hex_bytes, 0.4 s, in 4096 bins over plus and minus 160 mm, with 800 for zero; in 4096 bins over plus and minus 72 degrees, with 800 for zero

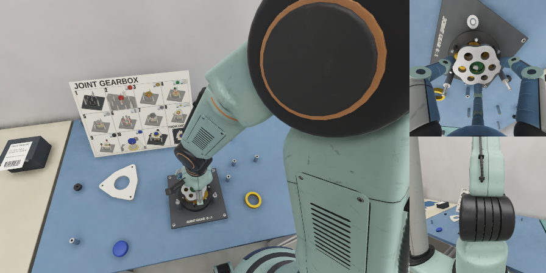R -25 626 265, -1 100 8, -15 -8 99, 73, tips 0 -53 146, 45 26 146, -24 15 146. Base. Camera 700, 0 80 60, 100 0 0

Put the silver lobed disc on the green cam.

8037F585A7FD7FB7FC972800800800800800800800800800800800800
